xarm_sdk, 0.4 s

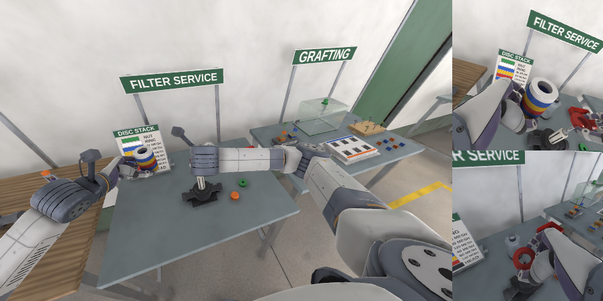R 557 -68 245, 45 37 -81, 64 -77 0, 33, tips 15 13 124, 15 77 125, 6 45 63, -10 43 56, -22 42 51. L 559 107 265, 27 -77 -57, -94 -33 0, 29, tips 14 -15 124, 16 -78 126, 5 -40 64, -10 -42 57, -22 -41 51. Base. Camera 130 -28 649, 71 -26 -65, -34 -94 0
right.set_servo_cartesian([556.7, -68.4, 244.6, 179.9, -36.1, 39.7])
right.set_gripper_position(289)
right.move_thumb(15.2, 13.2, 124.2)
right.move_index(15.4, 77.1, 125.1)
right.move_middle(6.3, 44.6, 62.9)
right.move_ring(-10.0, 42.8, 56.0)
right.move_little(-21.8, 41.8, 50.8)
left.set_servo_cartesian([559.2, 106.7, 264.6, -179.7, -55.0, -70.8])
left.set_gripper_position(259)
left.move_thumb(14.5, -14.5, 124.0)
left.move_index(15.7, -77.6, 125.5)
left.move_middle(5.3, -39.9, 63.9)
left.move_ring(-9.7, -41.5, 56.6)
left.move_little(-21.9, -41.5, 51.1)
base.move(0.0, 0.0, 0.0)

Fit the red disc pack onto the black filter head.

right.set_servo_cartesian([557.5, -69.3, 182.5, 179.9, -36.2, 39.8])
right.set_gripper_position(154)
right.move_thumb(16.2, 31.3, 121.3)
right.move_index(17.0, 59.9, 122.0)
right.move_middle(6.3, 44.6, 62.8)
right.move_ring(-10.1, 43.0, 55.9)
right.move_little(-21.4, 41.8, 50.7)
left.set_servo_cartesian([559.2, 106.7, 265.1, -179.7, -55.0, -70.8])
left.set_gripper_position(127)
left.move_thumb(16.4, -37.6, 119.5)
left.move_index(18.0, -52.8, 120.2)
left.move_middle(5.3, -39.8, 64.0)
left.move_ring(-9.8, -41.7, 56.4)
left.move_little(-21.6, -41.5, 51.1)
